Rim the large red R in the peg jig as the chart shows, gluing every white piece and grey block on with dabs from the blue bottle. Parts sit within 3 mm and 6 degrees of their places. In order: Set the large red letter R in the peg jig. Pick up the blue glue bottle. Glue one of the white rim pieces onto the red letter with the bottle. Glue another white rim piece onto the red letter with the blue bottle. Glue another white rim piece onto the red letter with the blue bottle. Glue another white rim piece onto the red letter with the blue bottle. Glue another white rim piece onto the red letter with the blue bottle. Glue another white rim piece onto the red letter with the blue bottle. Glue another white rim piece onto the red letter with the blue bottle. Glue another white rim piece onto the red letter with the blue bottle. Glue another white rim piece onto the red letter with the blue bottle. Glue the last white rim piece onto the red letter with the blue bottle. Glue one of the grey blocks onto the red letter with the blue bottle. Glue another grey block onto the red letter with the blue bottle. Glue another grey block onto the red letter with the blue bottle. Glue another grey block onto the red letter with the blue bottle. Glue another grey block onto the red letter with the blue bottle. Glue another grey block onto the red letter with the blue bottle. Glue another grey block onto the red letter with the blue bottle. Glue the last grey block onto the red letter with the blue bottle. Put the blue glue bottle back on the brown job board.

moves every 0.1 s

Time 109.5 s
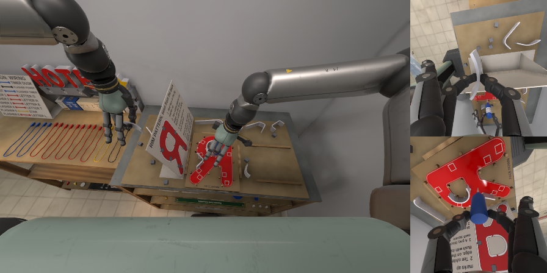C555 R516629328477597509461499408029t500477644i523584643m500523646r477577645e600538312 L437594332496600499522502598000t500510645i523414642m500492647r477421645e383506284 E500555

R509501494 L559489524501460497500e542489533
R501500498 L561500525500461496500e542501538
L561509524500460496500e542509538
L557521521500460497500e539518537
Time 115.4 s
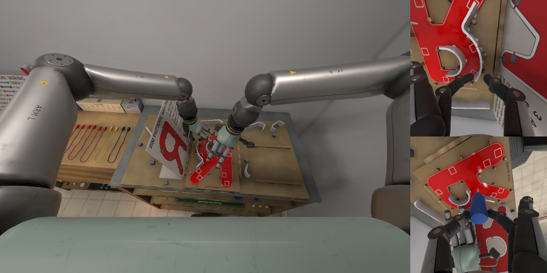C555 R517630326477597508461498408029t500477644i523584643m500523646r477577645e602538311 L490652351512599499402512516017t500518645i523400631m500483646r477398629e422547320 E500555

L500499499 B500500472
B500500456
B500500448
B500500451
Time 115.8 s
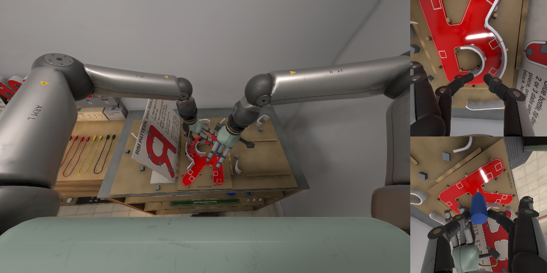C555 R517630326477597508461498408029t500477644i523584643m500523646r477577645e600538313 L490652351512599499402513516017t500518645i523400631m500483646r477398629e420547319 E500555

B500500463
B500500482
hold
hold
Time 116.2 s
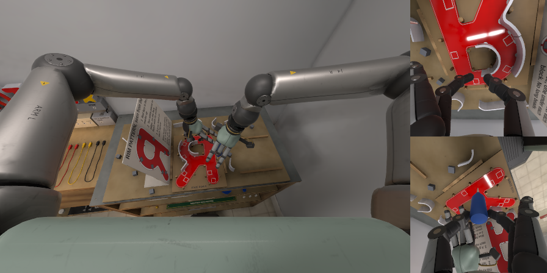C555 R517629327477597508461498408029t500477644i523584643m500523646r477577645e602538311 L490652351512599499402512516017t500518645i523400631m500483646r477398629e422547321 E500555

hold
hold
hold
hold
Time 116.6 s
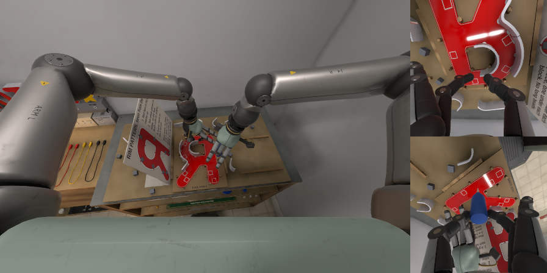C555 R517630326477597508461498408029t500477644i523584643m500523646r477577645e602538311 L490652351512599499402512516017t500518645i523400631m500483646r477398629e422547321 E500555

hold
hold
hold
L492490504t500501500m500499500
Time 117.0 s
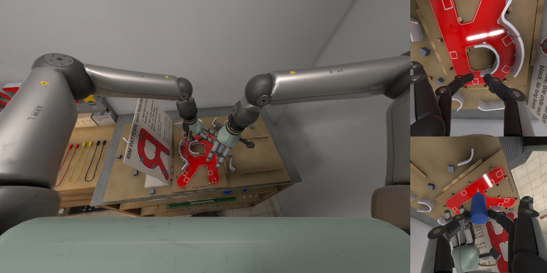C555 R517630326477597508461498408029t500477644i523584643m500523646r477577645e602538311 L490651351512599499402512516017t500518645i523400631m500483646r477398629e422547321 E500555

L483479510500499501500
L473466517500499502500
L465458522500499503500t500501500
L461453525500499503500
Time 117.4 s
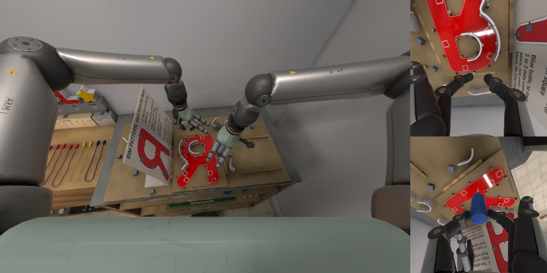C555 R517630326477597508461498408029t500477644i523584643m500523646r477577645e602538311 L477636360509600499402509515019t500519645i523400631m500483646r477398629e416538318 E500555

R498499500 L460452526500498503500e491470491
R491500506 L460452526500498503500
R481501514 L460452525500499504500
R469503525 L460453524500499504500e507473494
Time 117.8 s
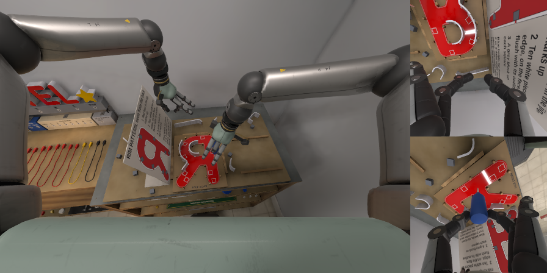C555 R511630331477597508461498408029t500477644i523584643m500523646r477577645e597538313 L460615372505600499401505513019t500520645i523400631m500482646r477398629e412526314 E500555

R459504533 L457455524500498504500e511471493
R453503537 L452460520501498503500e507476493
R452503537 L446465515501498502500e500484493
R452503537 L440474507500498502500e493491493
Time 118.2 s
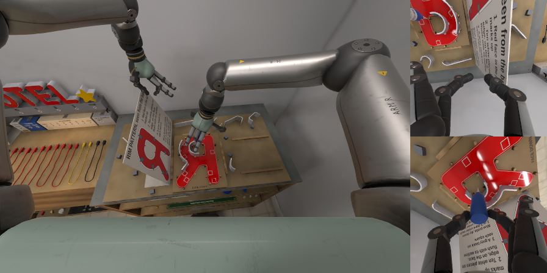C555 R492632348478597508461498408029t500477644i523584643m500523646r477577645e577540320 L438599380501600500401501510019t500520645i523400631m500482646r477398629e413515310 E500555

R452504537 L435482501500498502500e487496493
R454507536 L434492496500498501500e481500492
R460511532 L435498492500498501500
R475517521 L434499491500498501500
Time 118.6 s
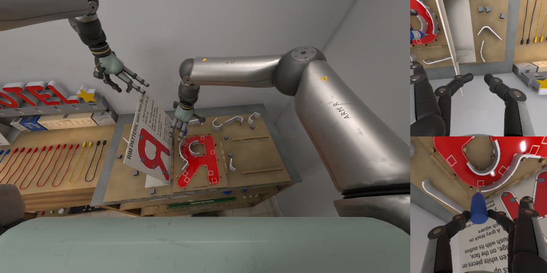C555 R473637364478597508461498408029t500477644i523584643m500523646r477577645e553544322 L409596379501600500400501507019t500520645i523400631m500482646r477398629e404514305 E500555

R491519508 L436502491500498501500
R502513501 L443513491502498500500
L454527493504497500500
R502499499501500501500 L478544497506497499500
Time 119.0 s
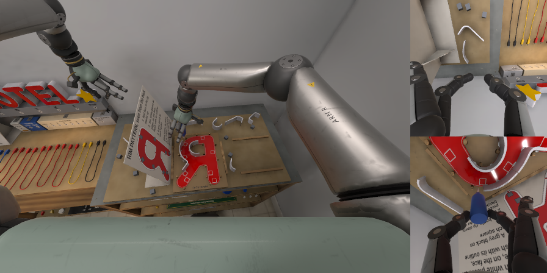C555 R472641365477597508461499408029t500477644i523584643m500523646r477577645e548548322 L385605377501600504400501503019t500520645i523400631m500482646r477398629e393519300 E500555

L503558501508498498500e472538493
L521562504508498498500e477546496
L529561505509498498500e484545499
L532559506509499498500
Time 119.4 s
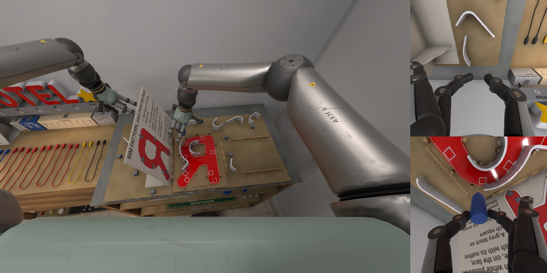C555 R472641365477597509461499408029t500477644i523584643m500523646r477577645e549548322 L394632380504599515400504501019t500520645i523400631m500482646r477398629e383536297 E500555

L532557505509499498500
L532558504509499498500
L530554504508499497500
L524544503507499498500
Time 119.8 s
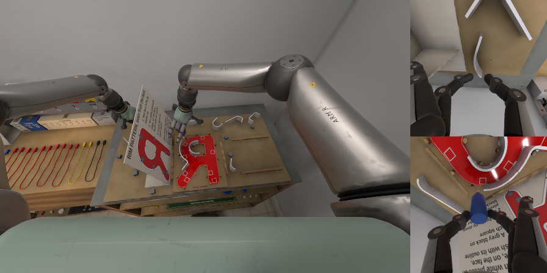C555 R472641365477597509461499408029t500477644i523584643m500523646r477577645e549548322 L406656383507596526400507499019t500520645i523400631m500482646r477398629e382550298 E500555

L517529502505499499500
L510514500503500499500
hold
hold
